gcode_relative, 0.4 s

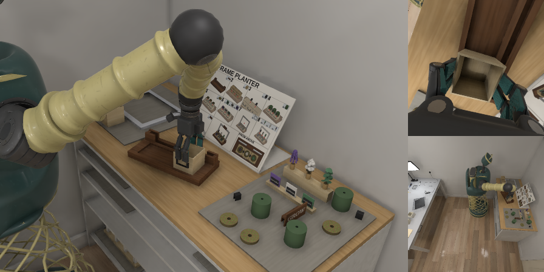R 591 -223 90, 0 0 -100, 94 35 0, 81. Base. Camera -157 -1192 915, 55 65 -53, 78 -62 4

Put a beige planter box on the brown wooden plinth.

G91 G1 X0.0 Y0.7 Z-1.9 A0.1 B0.1 C0.0 S94.4
